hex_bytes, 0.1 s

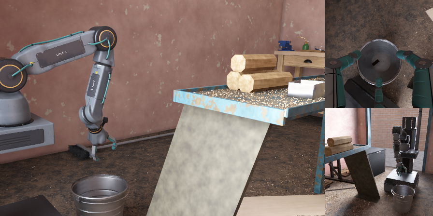R -273 514 1508, 8 82 57, 68 38 -63, 91, tips 0 -54 147, 46 27 147, -46 27 146. Camera 970, 1 20 98, 100 -3 0

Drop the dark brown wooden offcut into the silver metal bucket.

done
